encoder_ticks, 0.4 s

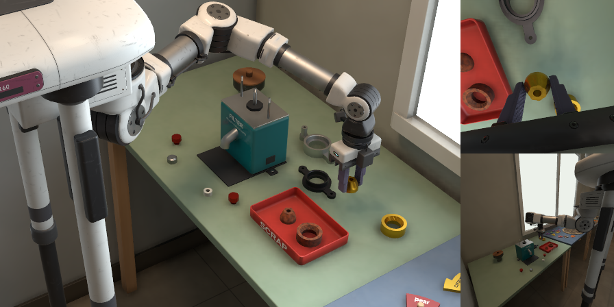R joints -31 95 106 95 87 74 27, 754 -141 85, 0 0 -100, 100 -1 0, 37. Torso joints 666. Base. Camera -245 -1120 1212, 44 66 -61, 83 -55 2
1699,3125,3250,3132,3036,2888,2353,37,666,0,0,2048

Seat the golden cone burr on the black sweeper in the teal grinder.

1558,3215,3156,3219,2949,2960,2415,0,666,0,0,2048
